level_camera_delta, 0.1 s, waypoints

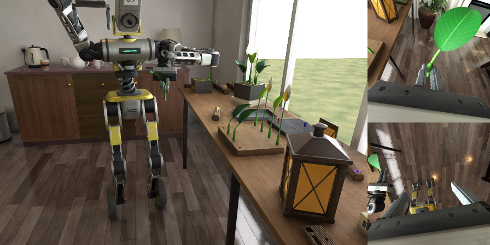R -368 12 1124, 0 100 0, -95 0 -32, 110. L -84 279 1163, 5 59 -80, -100 0 -6, 11. Base. Camera 1315, 0 35 94, 100 -1 0

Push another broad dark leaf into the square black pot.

R502500501500500500500 L502500500500501500489 B514500558
